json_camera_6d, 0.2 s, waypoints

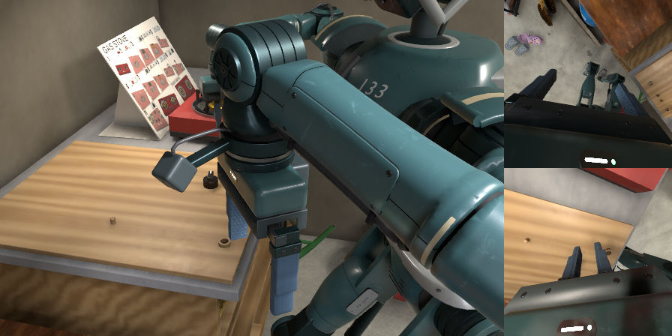R -64 -106 1149, 1 88 48, 97 -13 23, 25. L 6 96 483, 0 87 48, -36 -45 82, 110. Base. Camera 586, 0 -88 -48
{"right": {"position": [-0.064, -0.106, 1.149], "rotation": [-0.262, -0.464, 0.846, 0.965, -0.132, 0.226], "gripper": 0.025}, "left": {"position": [0.006, 0.096, 0.483], "rotation": [-0.933, 0.173, -0.316, -0.361, -0.453, 0.815], "gripper": 0.110}, "base": [0.000, 0.000, 0.000]}

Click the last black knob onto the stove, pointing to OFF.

{"right": {"position": [-0.083, -0.071, 1.114], "rotation": [-0.116, -0.477, 0.871, 0.993, -0.062, 0.099], "gripper": 0.025}, "left": {"position": [0.006, 0.096, 0.483], "rotation": [-0.933, 0.173, -0.316, -0.361, -0.453, 0.815], "gripper": 0.110}, "base": [0.000, 0.000, 0.000]}
